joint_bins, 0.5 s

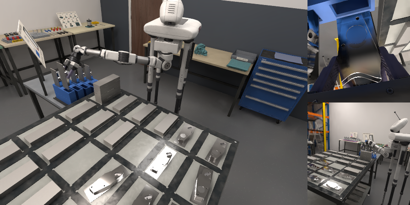R joints 43 105 106 47 112 77 102, 673 -664 188, 68 -18 -71, 26 97 0, 68. Torso joints 675. Base. Camera 1590 329 820, -78 -23 -58, -32 94 6

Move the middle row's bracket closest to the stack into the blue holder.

127 121 132 130 133 121 121 135 128 128 128 128
